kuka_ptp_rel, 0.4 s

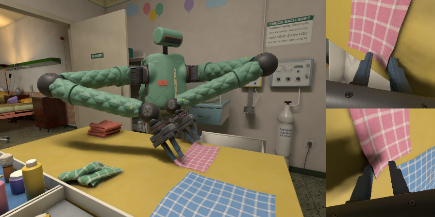R joints 82 52 -101 118 59 -43 -61, 737 -120 852, 40 45 -80, 54 59 60, 28. L joints 94 18 -117 126 64 -102 69, 572 27 851, 40 45 -80, -53 -60 -60, 28. Torso joints 653. Base. Camera 1330 -298 1143, -97 20 -16, 21 98 -2

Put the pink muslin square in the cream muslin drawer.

R: PTP_REL {A1 1.20, A2 0.28, A3 -0.24, A4 0.67, A5 1.69, A6 -1.82, A7 -0.65}
R: GRIP(31.4)
L: PTP_REL {A1 0.14, A2 0.21, A3 1.01, A4 0.45, A5 1.02, A6 0.19, A7 -0.11}
L: GRIP(31.2)
